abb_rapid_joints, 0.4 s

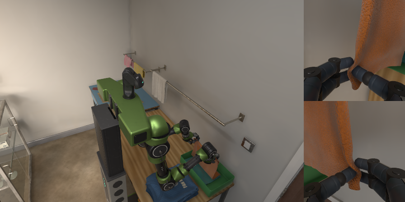R joints 7 7 119 8 -114 -9, 599 -241 278, 80 12 -59, 60 0 80, 0, tips 0 -5 140, 12 9 145, -12 9 145. L joints -31 16 108 -4 -110 26, 598 -29 280, 80 -9 -59, -59 0 -81, 0, tips 0 4 139, 12 -10 144, -12 -9 144. Torso joints 699. Base. Camera -270 -794 1349, 41 73 -54, 88 -48 3
T_ROB_R: MoveAbsJ [7.0,7.4,119.1,7.5,-113.7,-8.5], vmax, fine, tool0;
T_ROB_R: g_MoveTo 0.0;
T_ROB_R: Set_thumb [0.0,-4.8,140.3];
T_ROB_R: Set_index [11.5,8.9,144.8];
T_ROB_R: Set_middle [-11.5,8.8,144.8];
T_ROB_L: MoveAbsJ [-31.3,15.6,108.3,-3.9,-110.1,26.0], vmax, fine, tool0;
T_ROB_L: g_MoveTo 0.0;
T_ROB_L: Set_thumb [0.0,4.0,139.5];
T_ROB_L: Set_index [11.5,-9.7,144.2];
T_ROB_L: Set_middle [-11.5,-9.3,144.3];
Set_torso [699.4];
Set_base [0.0,0.0,0.0];

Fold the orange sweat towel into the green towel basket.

T_ROB_R: MoveAbsJ [7.4,3.5,119.4,7.2,-115.1,-9.0], vmax, fine, tool0;
T_ROB_R: Set_thumb [0.0,17.2,126.3];
T_ROB_R: Set_index [11.5,-12.1,133.3];
T_ROB_R: Set_middle [-11.5,-13.0,133.5];
T_ROB_L: MoveAbsJ [-32.4,12.3,108.5,-1.4,-111.5,28.4], vmax, fine, tool0;
T_ROB_L: Set_thumb [0.0,-16.0,127.3];
T_ROB_L: Set_index [11.5,11.3,134.1];
T_ROB_L: Set_middle [-11.5,11.3,133.5];
